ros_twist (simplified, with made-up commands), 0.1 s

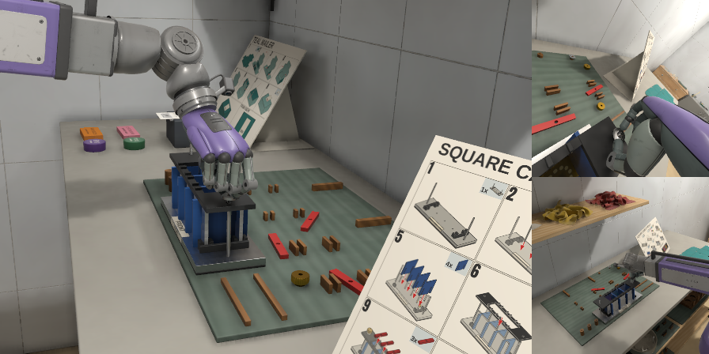R 612 -90 919, 0 0 -100, 27 -96 0, 2, tips 17 30 105, 19 62 104, 7 33 77, -8 30 71, -17 31 63. Base. Camera 288 -841 1229, 43 84 -32, 90 -44 4

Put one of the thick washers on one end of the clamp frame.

twist: {linear: {x: -0.006, y: 0.010, z: -0.031}, angular: {x: 0.00, y: 0.00, z: 0.00}}
gripper: {position: 0.000}
thumb: {thumb_x: 0.000, thumb_y: 0.000, thumb_z: 0.000}
index: {index_x: 0.000, index_y: 0.000, index_z: 0.000}
middle: {middle_x: 0.000, middle_y: 0.000, middle_z: 0.000}
ring: {ring_x: 0.000, ring_y: 0.000, ring_z: 0.000}
little: {little_x: 0.000, little_y: 0.000, little_z: 0.000}
cmd_vel: {linear: {x: 0.000, y: 0.000}, angular: {z: 0.00}}
